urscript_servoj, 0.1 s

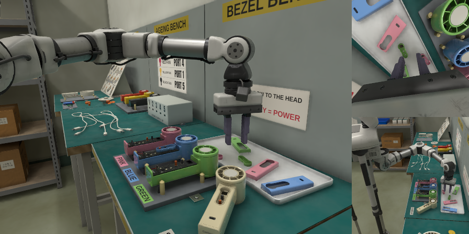R joints -22 97 95 98 84 85 57, 712 -235 69, 0 0 -100, -75 66 0, 32. Torso joints 603. Base. Camera 182 -522 290, 70 66 -26, 68 -73 -4
servoj([-0.3877, 1.6877, 1.6503, 1.7021, 1.4606, 1.4762, 0.9886])
rq_move(182)
set_torso([0.603])
set_base([0.000, 0.000, 0.0000])

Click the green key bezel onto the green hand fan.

servoj([-0.3375, 1.6636, 1.6832, 1.6239, 1.4828, 1.4548, 0.8939])
